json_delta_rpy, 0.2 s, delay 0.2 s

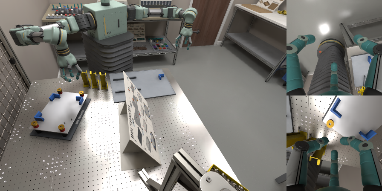R 350 -467 189, 5 3 -100, -69 -72 -6, 31, tips 0 -23 146, 20 12 146, -20 12 146. L 487 424 178, 0 1 -100, 97 -23 0, 94, tips 0 55 146, 47 -27 147, -47 -27 147. Base. Camera 1139 -701 767, -50 53 -69, 69 73 6

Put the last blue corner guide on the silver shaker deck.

{"right": {"position": {"x": 6.3, "y": 47.6, "z": 1.2}, "rotation": {"roll": -0.4, "pitch": -0.1, "yaw": 1.5}}}
